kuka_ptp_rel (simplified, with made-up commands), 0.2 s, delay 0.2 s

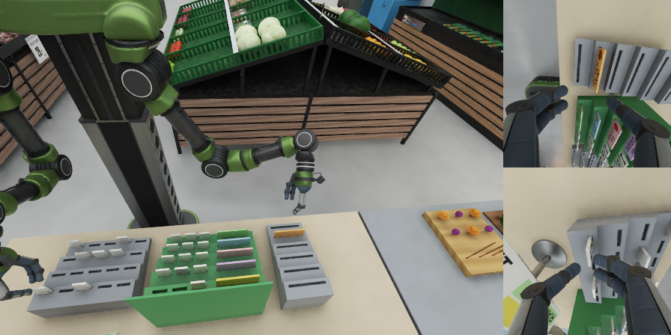R joints -8 -7 129 5 -72 -166, 484 -122 984, 15 26 -95, -99 2 -15, 18, tips 0 -18 145, 12 17 146, -12 17 146. L joints 80 24 96 54 -107 129, 279 681 1017, 17 -17 -97, 99 5 17, 56, tips 0 37 145, 12 -36 147, -12 -35 146. Torso joints 671. Base. Camera 763 442 1730, -68 11 -72, 10 99 5

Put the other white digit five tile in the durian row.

R: PTP_REL {A1 0.10, A2 -1.04, A3 -0.89, A4 -0.14, A5 2.34, A6 0.24}
L: GRIP(56.0)
